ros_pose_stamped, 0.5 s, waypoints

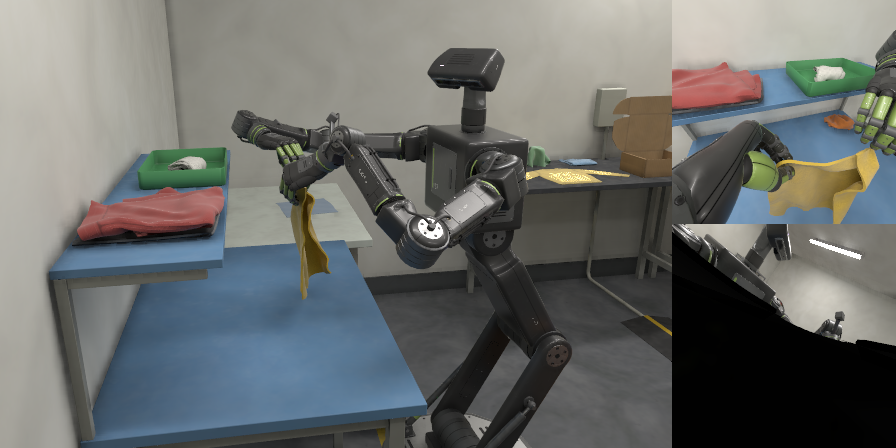R 480 -142 1196, -29 37 -88, -53 70 47, 18, tips 16 32 124, 21 64 125, 4 65 125, -13 64 122, -28 65 110. L 506 34 1188, -3 -60 -80, -100 7 -1, 3, tips 15 -38 125, 21 -56 125, 4 -55 125, -12 -51 122, -27 -53 109. Base. Camera 719 1440 1574, -20 -93 -31, -98 22 -1
right_pose: {position: {x: 0.4804, y: -0.1422, z: 1.1957}, orientation: {x: 0.310, y: -0.919, z: -0.230, w: 0.080}}
right_gripper: {position: 0.0176}
right_thumb: {thumb_x: 0.0156, thumb_y: 0.0319, thumb_z: 0.1237}
right_index: {index_x: 0.0208, index_y: 0.0643, index_z: 0.1253}
right_middle: {middle_x: 0.0039, middle_y: 0.0647, middle_z: 0.1249}
right_ring: {ring_x: -0.0128, ring_y: 0.0635, ring_z: 0.1217}
right_little: {little_x: -0.0278, little_y: 0.0655, little_z: 0.1096}
left_pose: {position: {x: 0.5059, y: 0.0338, z: 1.1883}, orientation: {x: 0.647, y: -0.694, z: 0.219, w: 0.229}}
left_gripper: {position: 0.0027}
left_thumb: {thumb_x: 0.0152, thumb_y: -0.0381, thumb_z: 0.1247}
left_index: {index_x: 0.0206, index_y: -0.0561, index_z: 0.1251}
left_middle: {middle_x: 0.0042, middle_y: -0.0554, middle_z: 0.1248}
left_ring: {ring_x: -0.0120, ring_y: -0.0508, ring_z: 0.1219}
left_little: {little_x: -0.0272, little_y: -0.0527, little_z: 0.1089}
base: {forward: 0.0000, left: 0.0000, turn_left: 0.000}

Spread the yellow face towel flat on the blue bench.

right_pose: {position: {x: 0.4803, y: -0.1425, z: 1.1958}, orientation: {x: 0.310, y: -0.919, z: -0.230, w: 0.080}}
right_gripper: {position: 0.0476}
right_thumb: {thumb_x: 0.0149, thumb_y: 0.0158, thumb_z: 0.1246}
right_index: {index_x: 0.0208, index_y: 0.0782, index_z: 0.1253}
right_middle: {middle_x: 0.0039, middle_y: 0.0778, middle_z: 0.1258}
right_ring: {ring_x: -0.0129, ring_y: 0.0784, ring_z: 0.1218}
right_little: {little_x: -0.0278, little_y: 0.0799, little_z: 0.1096}
left_pose: {position: {x: 0.5064, y: 0.0345, z: 1.2010}, orientation: {x: 0.647, y: -0.700, z: 0.207, w: 0.220}}
left_gripper: {position: 0.0018}
left_thumb: {thumb_x: 0.0152, thumb_y: -0.0387, thumb_z: 0.1246}
left_index: {index_x: 0.0207, index_y: -0.0551, index_z: 0.1249}
left_middle: {middle_x: 0.0042, middle_y: -0.0547, middle_z: 0.1248}
left_ring: {ring_x: -0.0120, ring_y: -0.0498, ring_z: 0.1218}
left_little: {little_x: -0.0272, little_y: -0.0517, little_z: 0.1089}
